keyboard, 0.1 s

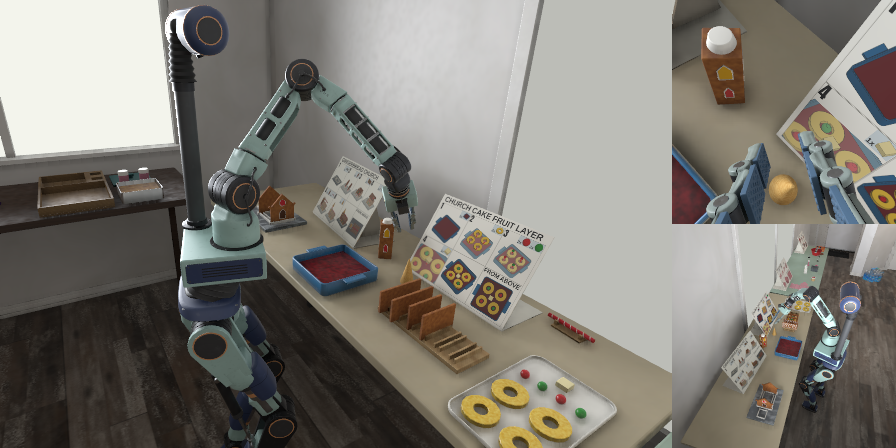R 242 526 1279, 25 81 53, 96 -28 -2, 30. Base. Camera 731, 1 38 92, 100 -3 0

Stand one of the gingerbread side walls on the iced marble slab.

> d5 f4 s21 i1 e4 j1
